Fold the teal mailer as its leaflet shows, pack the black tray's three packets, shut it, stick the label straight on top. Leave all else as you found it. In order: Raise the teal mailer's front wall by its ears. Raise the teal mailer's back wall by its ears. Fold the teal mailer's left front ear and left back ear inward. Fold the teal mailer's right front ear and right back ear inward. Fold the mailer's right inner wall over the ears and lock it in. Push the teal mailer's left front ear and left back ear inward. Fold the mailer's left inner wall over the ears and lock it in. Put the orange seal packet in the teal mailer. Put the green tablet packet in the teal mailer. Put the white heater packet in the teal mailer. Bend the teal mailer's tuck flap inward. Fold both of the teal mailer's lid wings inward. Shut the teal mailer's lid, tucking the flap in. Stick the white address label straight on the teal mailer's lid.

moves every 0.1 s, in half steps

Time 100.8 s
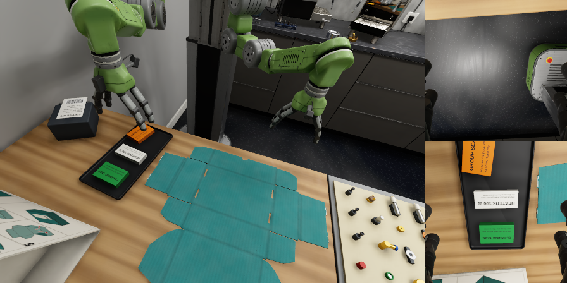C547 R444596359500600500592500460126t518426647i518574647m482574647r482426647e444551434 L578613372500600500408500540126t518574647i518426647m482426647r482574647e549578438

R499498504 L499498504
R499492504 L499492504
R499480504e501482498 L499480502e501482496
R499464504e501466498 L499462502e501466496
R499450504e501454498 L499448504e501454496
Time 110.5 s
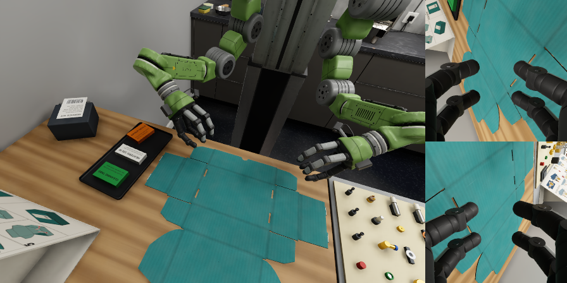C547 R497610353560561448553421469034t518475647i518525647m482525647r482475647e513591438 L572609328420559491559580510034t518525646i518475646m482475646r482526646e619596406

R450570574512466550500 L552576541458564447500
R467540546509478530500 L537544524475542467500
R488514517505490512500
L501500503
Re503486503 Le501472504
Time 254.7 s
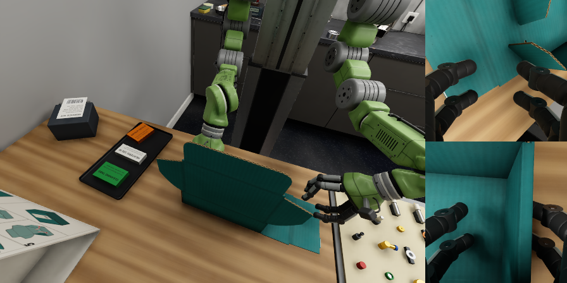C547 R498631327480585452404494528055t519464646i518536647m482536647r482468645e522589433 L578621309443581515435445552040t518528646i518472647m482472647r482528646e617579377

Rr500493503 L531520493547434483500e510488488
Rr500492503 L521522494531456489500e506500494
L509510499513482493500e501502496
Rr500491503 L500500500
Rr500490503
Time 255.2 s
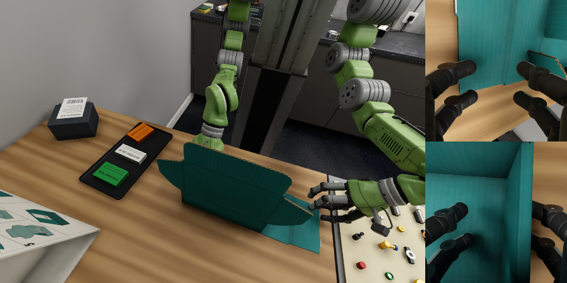C547 R498631328480586452404494528056t519464646i518536647m482536647r482467645e522589433 L582625308445582516421443523040t518528646i518472647m482472647r482528646e618577375

Rr500489503
Rr500489503
Rr500489503
Rr500488503 L497498501
hold
Rr500487503
Rr500486502
hold
Rr500485502 L488502505500502500500
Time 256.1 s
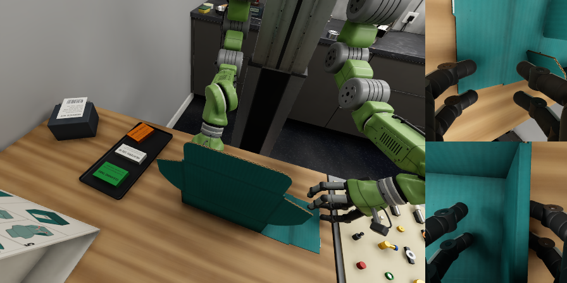C547 R498630328480586452404494528056t519464646i518536647m482536647r482466646e522589433 L582625308445582516421443523040t518528646i518472647m482472647r482528646e618577375

L453508517500508500500
Rr500484502 L418514529500514500500
L401512536500512500500
Rr500483502 L405508537
L423504531499502502500
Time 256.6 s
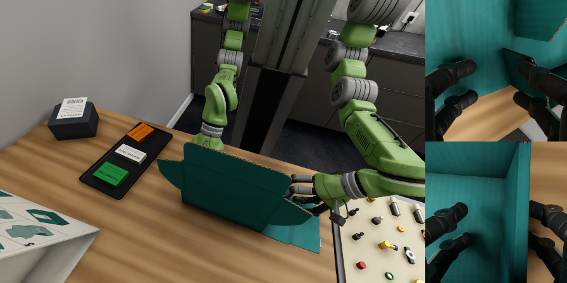C547 R498630328480586452404494528056t519464646i518536647m482536647r482466646e522589433 L565627315447582520423443529039t518528646i518472647m482472647r482528646e611579378

Re501504503 L440500523e481514513
Rr500483502 L455500517
L467502513r500504501
Rr500482501 L490500505
Rr500481501 L521500492r500503501
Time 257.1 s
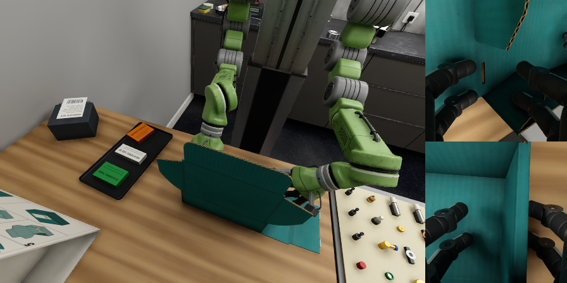C547 R497630328481586452404494528056t519464646i518536647m482536647r482466646e522589433 L552627319446582521424442530039t518528646i518472647m482472647r482527647e607581380

L559496470r500503500
L586494451
Rr500482501 L594496439r500500499
L590500434499500497500r500499500
L585500428
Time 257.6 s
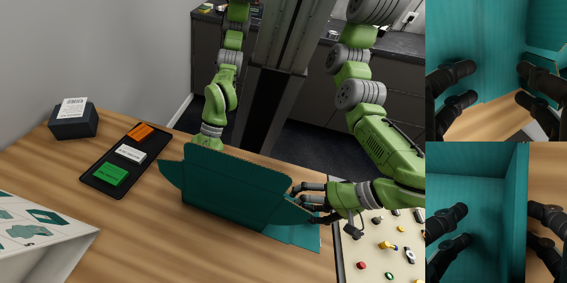C547 R497630328480586452404494528056t519464646i518536647m482536647r482465646e522589433 L570627309446582521424442530039t518528646i518472647m482472647r482529646e614576370

Rr500481502 L573500435r500499500
L543500463499500497500
L514500490
Rr500480502
hold
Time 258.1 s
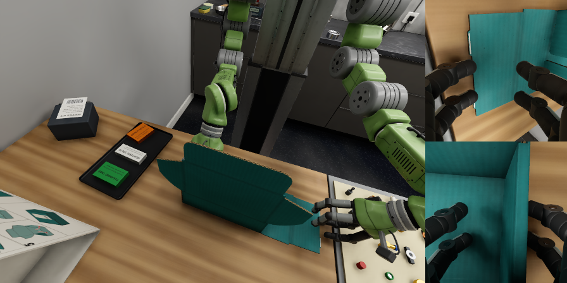C547 R497630328480586452404493528056t519464646i518536647m482536647r482465646e522589433 L582627298447582520423443530039t518528646i518472647m482472647r482528646e617572362

Rr500479502 L497502501
R509526505 L499512502499498496500
R511530504 L498520506497498491500
R513530504r500478501 L491522508493500481500
R511532504r500476501 L486518506491500476500
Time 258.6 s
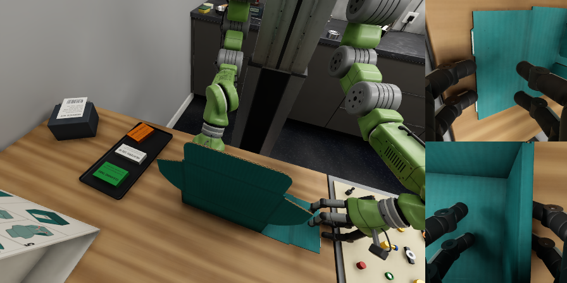C547 R498630328480586452404494528056t519464646i518536647m482536647r482469646e523589433 L581630299453587518419450531039t518528646i518472647m482472647r482528646e615574364

Rr500474501 L484510503491500481500
Rr500472502 L486508506495500488500
Rr500470502 L486506506501500498500
Rr500469501 L486506506503500505500
Rr500467501 L488506505505500510500
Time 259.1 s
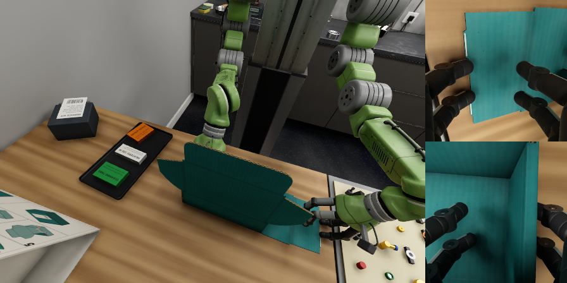C547 R499631327480586452404493528056t519464646i518536647m482536647r482470645e523589432 L579631300462591514415459532043t518528646i518469647m482469647r482528646e612575367

Rr500466501 L488508505507500517500i500504500m500504500
Rr500465501 L492506504511502524500i500506500m500505500
Rr500464500 L492506504513502531500i500507500m500507500
Rr500463500 L495506503513500533500i500509500m500508500
Rr500462500 L492506504513500533500m500509499
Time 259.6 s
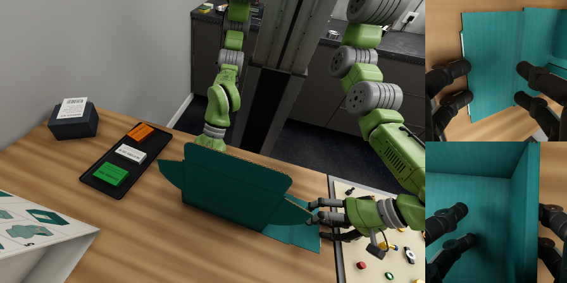C547 R499631327480586452404493527056t519464646i518536647m482536647r482470645e523589432 L580630299446582520424442529045t518528646i518467647m482467647r482528646e616573363

Rr500462499 L491506503511500531500i500511499m500510499
Rr500461499 L488504505511500526500m500511499
Rr500461499 L486502506510500522500i500512499m500512499
L483496507508502515500i500513499m500513499
L483486507i500515498
